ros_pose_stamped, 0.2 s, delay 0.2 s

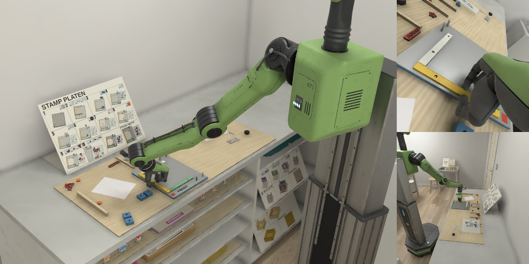R 370 -496 12, 4 -5 -100, -93 -36 -2, 3, tips 16 34 106, 19 59 107, 7 45 63, -10 43 56. Base. Camera 890 875 1067, -40 -78 -49, -89 45 2
pose: {position: {x: 0.3697, y: -0.4958, z: 0.0116}, orientation: {x: 0.824, y: -0.566, z: 0.031, w: 0.007}}
gripper: {position: 0.0027}
thumb: {thumb_x: 0.0159, thumb_y: 0.0343, thumb_z: 0.1058}
index: {index_x: 0.0186, index_y: 0.0592, index_z: 0.1073}
middle: {middle_x: 0.0066, middle_y: 0.0447, middle_z: 0.0634}
ring: {ring_x: -0.0101, ring_y: 0.0433, ring_z: 0.0559}
base: {forward: 0.0000, left: 0.0000, turn_left: 0.000}

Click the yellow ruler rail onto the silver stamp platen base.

pose: {position: {x: 0.3688, y: -0.4938, z: 0.0073}, orientation: {x: 0.824, y: -0.565, z: 0.029, w: 0.004}}
gripper: {position: 0.0032}
thumb: {thumb_x: 0.0159, thumb_y: 0.0328, thumb_z: 0.1057}
index: {index_x: 0.0186, index_y: 0.0603, index_z: 0.1076}
middle: {middle_x: 0.0066, middle_y: 0.0447, middle_z: 0.0636}
